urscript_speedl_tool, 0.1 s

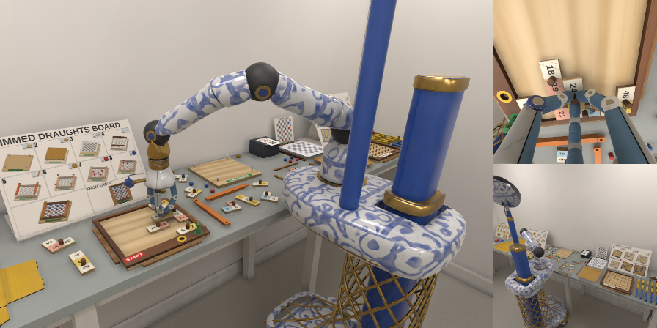R -247 497 857, -1 100 0, -6 -1 100, 7, tips 0 -11 146, 10 5 146, -10 6 146. Base. Camera 542, 1 36 93, 100 -3 0

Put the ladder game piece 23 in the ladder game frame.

speedl(in_tool([-0.004, -0.004, 0.019, 0.00, 0.00, 0.00]), a=5)
rq_move(255)
set_thumb([0.000, 0.000, 0.000])
set_index([0.000, 0.000, 0.000])
set_middle([0.000, 0.000, 0.000])
set_base([0.000, 0.000, 0.00])
